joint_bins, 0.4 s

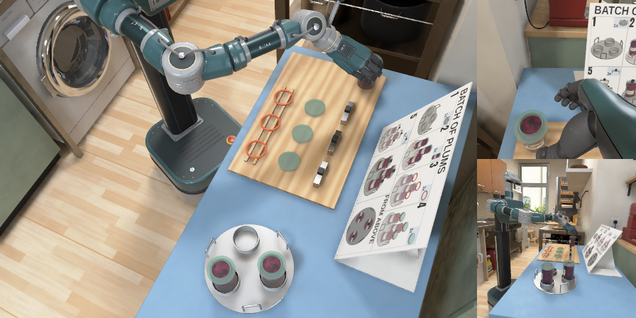R joints 78 -4 -87 73 45 -51 93, 583 312 149, -6 55 -83, 99 11 0, 79, tips 15 0 125, 21 93 126, 4 94 126, -12 94 121, -28 95 107. Torso joints 660. Camera 1069 -418 1052, -45 26 -85, 63 77 -10

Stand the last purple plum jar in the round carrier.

119 118 125 114 119 135 129 210 128 128 128 128 128 128 128 128 128 128 128 128 128 128 128 128
